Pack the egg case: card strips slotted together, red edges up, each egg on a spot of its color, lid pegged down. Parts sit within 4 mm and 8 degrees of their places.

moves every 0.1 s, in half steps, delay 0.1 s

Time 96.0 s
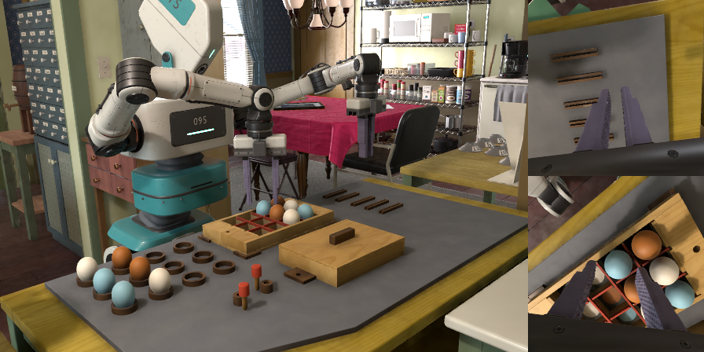C515 R495605575500600500600500494055e429523541 L574592635500600500575500566016e549541704

R431492421499500502500
R429500415
R428500414
R428500414e412518474
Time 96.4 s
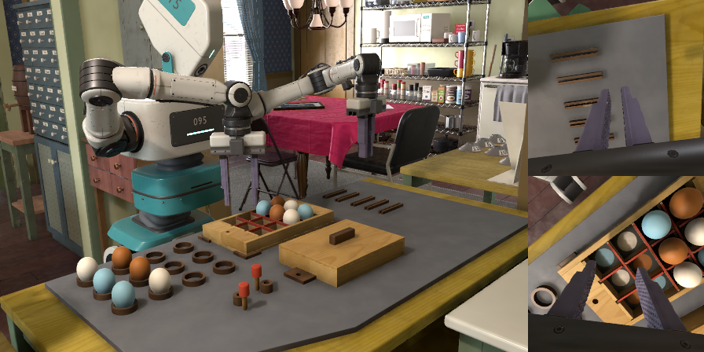C515 R479602556500600500600500494055e406525531 L574592635500600500575500566016e549541704

R427500416e415520482
R428500417e417526486
R428500417e421530490
R429500415e426530495
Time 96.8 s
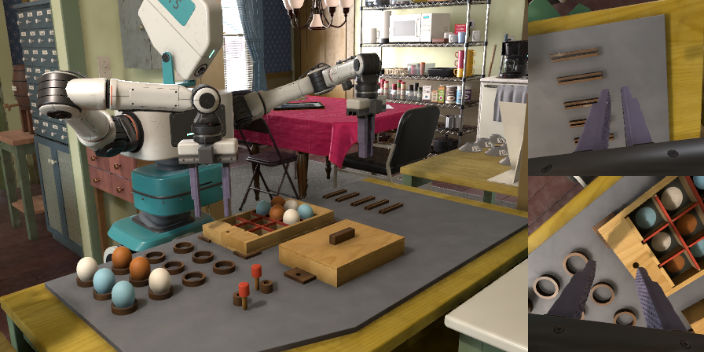C515 R466602539501600500600500494055e391529528 L574592635500600500575500566016e549541704

R429500415e430530499
R429500415e436530502
R428498414e442532503
R427500416e450530505
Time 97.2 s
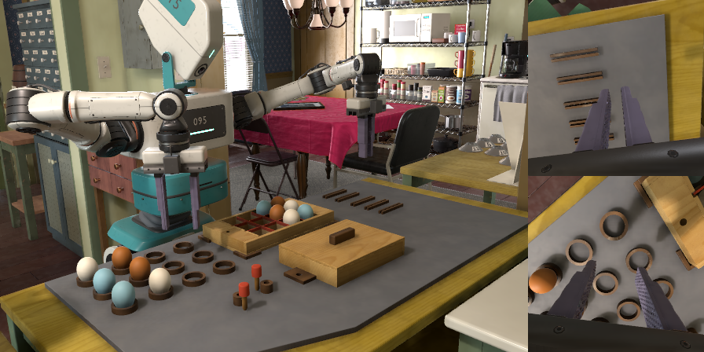C515 R450602521501600500600499494055e375536528 L574592635500600500575500566016e549541704

R429500415e458528507
R429500415e462528507
R429500415e472522506
R430502418e479516505
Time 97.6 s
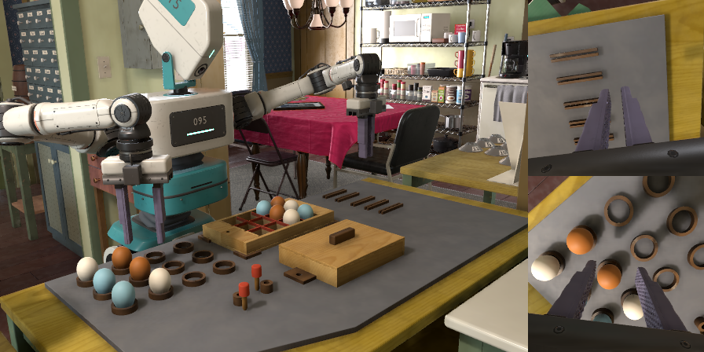C515 R432602500501600501600499494055e363544529 L574592635500600500575500566016e549541704

R435504423e487512502
R453512443
R474518468
R491512486
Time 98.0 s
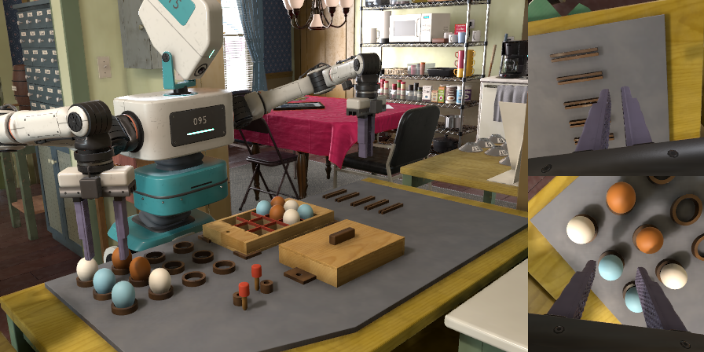C515 R421603486500600501600500494055e361546530 L574592635500600500575500566016e549541704

hold
R500500500
hold
R500504500
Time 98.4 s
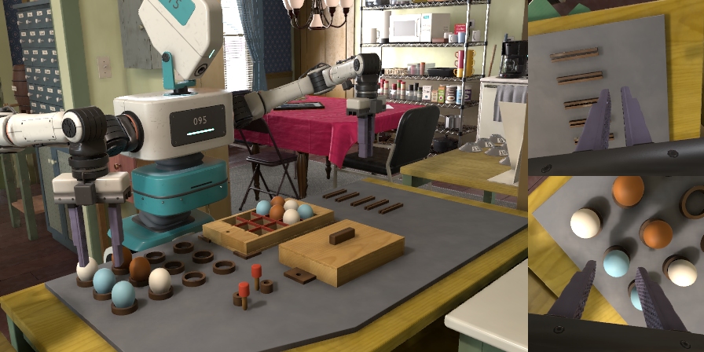C515 R419605484500600500600500494055e360547530 L574592635500600500575500566016e549541704

R502520501
R504538502
R503540499
R500532500500500500481
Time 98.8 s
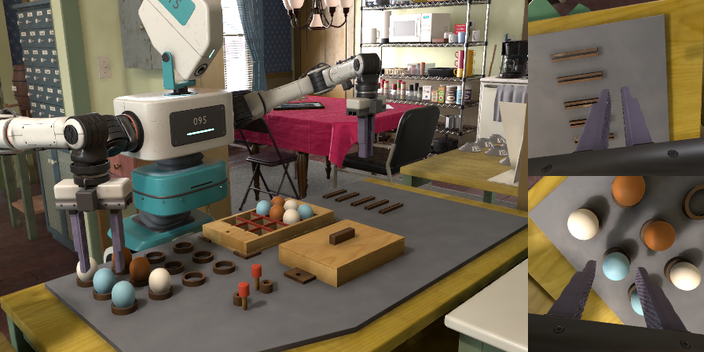C515 R420609484500600500600500494055e360548530 L574592635500600500575500566016e549541704

R500518500
R500506500
hold
hold
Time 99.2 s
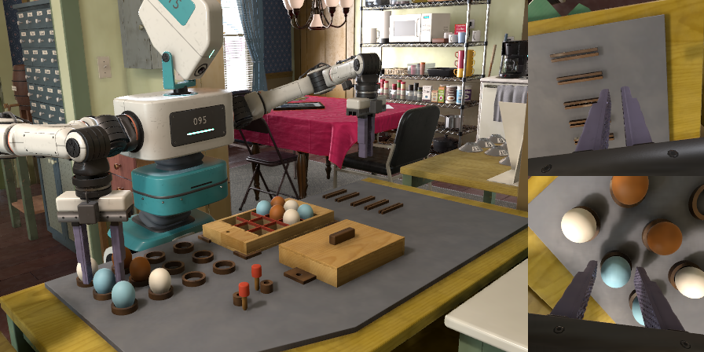C515 R420613484500600500600500494041e360550529 L574592635500600500575500566016e549541704

hold
hold
R500484500500500500496
R500464500
R505434503
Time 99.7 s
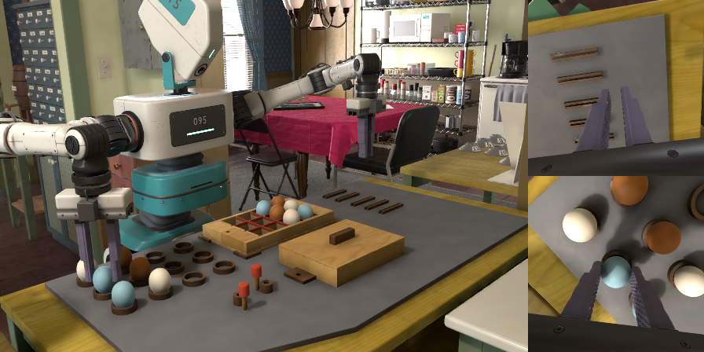C515 R420610484500600500600500494039e360549530 L574592635500600500575500566016e549541704

R513416509
R539432529
R566462551
R580484563
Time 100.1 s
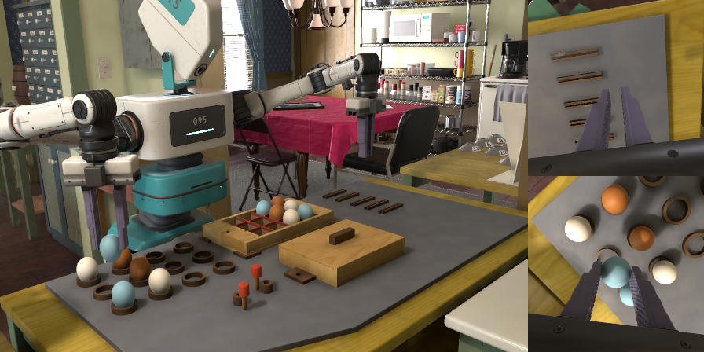C515 R426597489500600500600500494039e363545529 L574592635500600500575500566016e549541704

R585496565
R585500565
R585500565
R585500565e556470496
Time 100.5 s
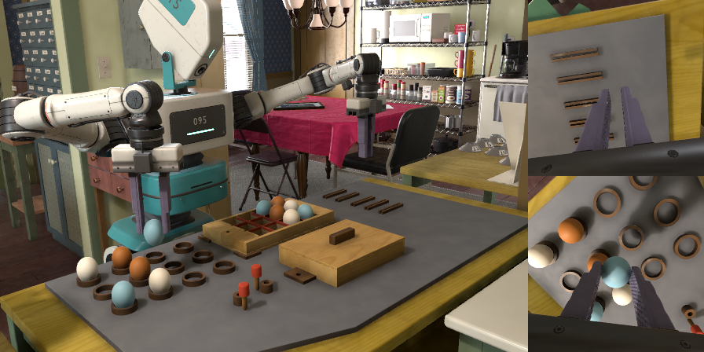C515 R446595505499600499600501494039e376538527 L574592635500600500575500566016e549541704

R585500565e562468499
R585500565e565474501
R585500565e572478502
R585500565e574480505
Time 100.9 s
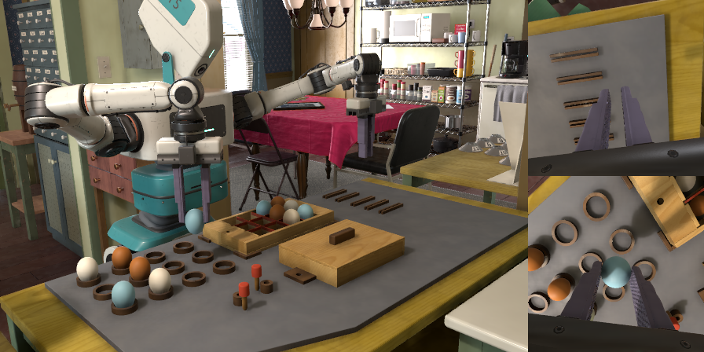C515 R463596518499600500600501494039e387533527 L574592635500600500575500566016e549541704

R585500565e579480510
R585500565e580482515
R585500565e582486521
R584500563e582490525
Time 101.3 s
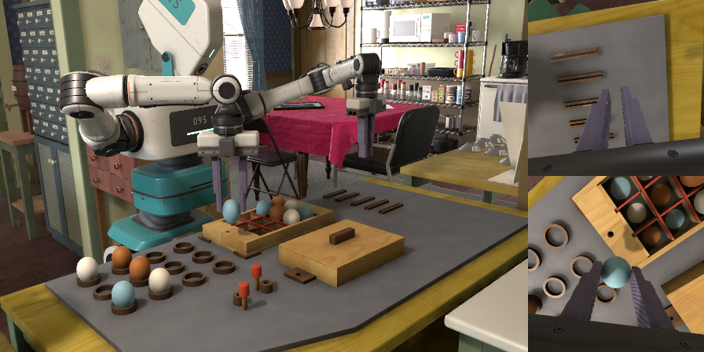C515 R482596533499600500600501494039e405529529 L574592635501600500575500566016e549540704

R584500564e582492530
R580508563e581498531
R574518557e573506529
R548526537e547510518
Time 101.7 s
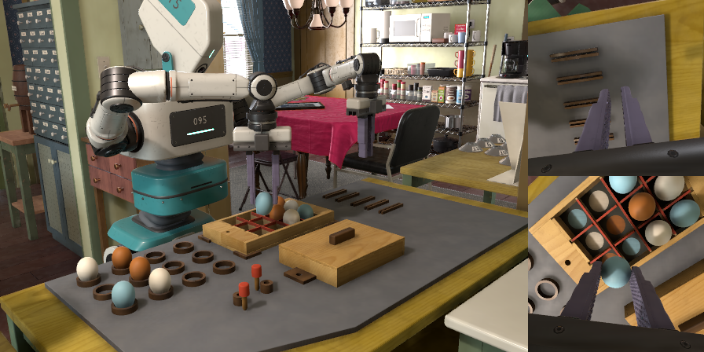C515 R499597547499600500600501494039e424527536 L574592635501600500575500566016e549541704

R522530514
R504520502
hold
hold
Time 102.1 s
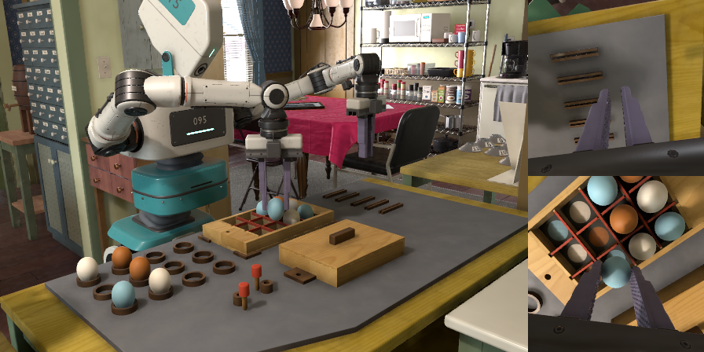C515 R504602550500600500600500494039e431529538 L574592635500600500575500566016e549540704

hold
R501514498
R502530496
R501536498
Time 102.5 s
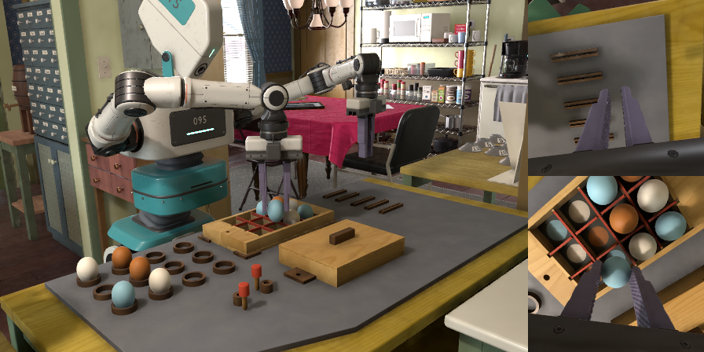C515 R504604550500600500600500494039e430530538 L574592635500600500575500566016e549540704

R500534500
R500526500
R500518500
R500510500
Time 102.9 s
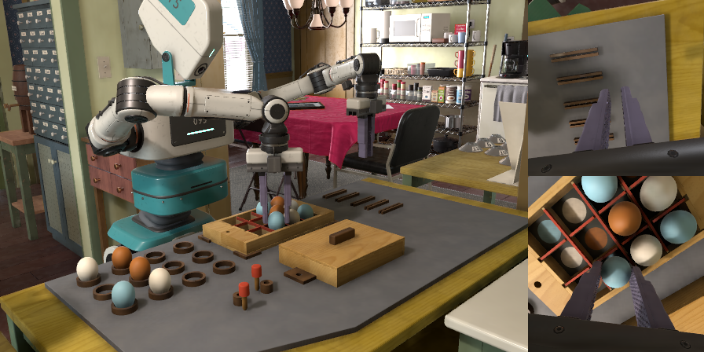C515 R504610550500600500600500494039e431533537 L574592635500600500575500566016e549540704

R498506499500500500516
hold
R500500500
hold
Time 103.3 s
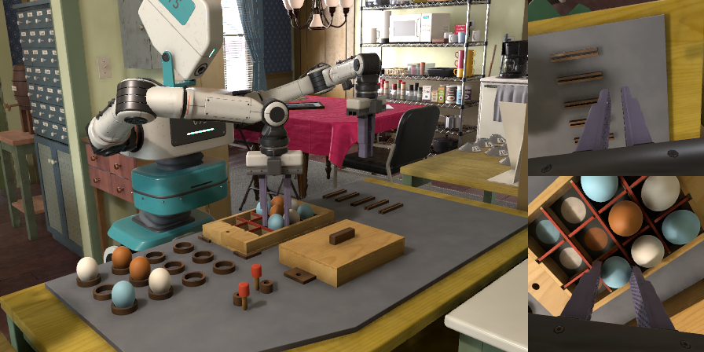C515 R504612550500600500600500494039e431534536 L574592635500600500575500566016e549540704

hold
hold
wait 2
R500484500
R496468498
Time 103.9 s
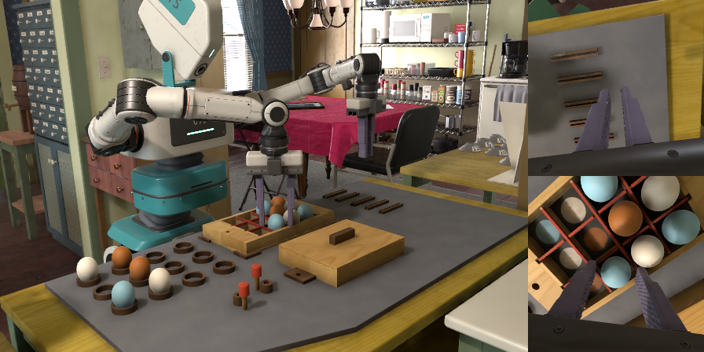C515 R504611550500600500600500494055e431534536 L574592635500600500575500566016e549540704

R480456487
R461454471
R438470454e434484479
R423490444e420494471
